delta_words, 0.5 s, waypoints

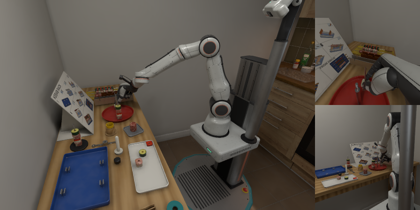R -281 566 1057, -49 85 -18, -34 1 94, 0, tips 21 55 177, 22 83 179, 9 63 94, -14 60 84, -31 58 76. Base. Camera 1481, 0 48 87, 100 0 0

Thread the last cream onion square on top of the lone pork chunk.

R right 0 open 3t501494500i500502499m500498508r500498510l500497509 B500500500
